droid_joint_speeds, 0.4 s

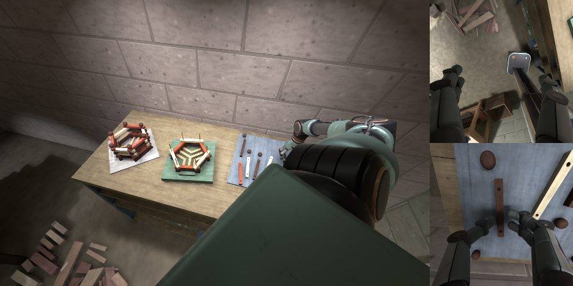R joints -34 68 59 93 -50 -78, 201 -712 924, 0 0 -100, 78 63 0, 21, tips 0 -19 145, 12 19 147, -12 19 147. L joints 5 146 116 -35 73 -75, 380 351 1441, 0 0 -100, 0 -100 0, 126, tips 0 75 145, 12 -74 147, -12 -74 147. Torso joints 925. Base. Head -45 50. Camera 106 -56 1683, 45 -45 -77, -71 -71 0

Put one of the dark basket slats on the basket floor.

[0.31, -0.23, -0.23, -0.27, -0.11, -0.07, 0.84, 0.000, 0.000, 0.000, 0.000, 0.000, 0.000, 0.000, 0.000, 0.000, 0.00, 0.00, 0.00, 0.00, 0.00, 0.00, 0.00, 0.000, 0.000, 0.000, 0.000, 0.000, 0.000, 0.000, 0.000, 0.000, 0.000, 0.000, 0.000, 0.000, 0.00, 0.00]
